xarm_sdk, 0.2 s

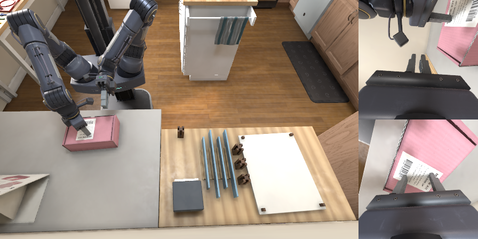R 531 -64 92, 3 -1 -100, 86 51 3, 60. L 488 61 194, 98 -8 -18, -18 2 -98, 13. Base. Camera 996 295 839, -50 11 -86, 18 98 2
right.set_servo_cartesian([530.7, -63.7, 92.2, 178.5, 1.3, 120.5])
right.set_gripper_position(460)
left.set_servo_cartesian([487.8, 61.3, 194.0, -100.2, 0.3, -94.5])
left.set_gripper_position(100)
base.move(0.0, 0.0, 0.0)

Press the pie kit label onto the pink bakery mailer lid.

right.set_servo_cartesian([526.2, -64.1, 99.3, 178.4, 1.3, 120.5])
left.set_servo_cartesian([488.0, 61.2, 194.0, -100.2, 0.3, -94.4])
base.move(-0.1, -0.1, 0.0)
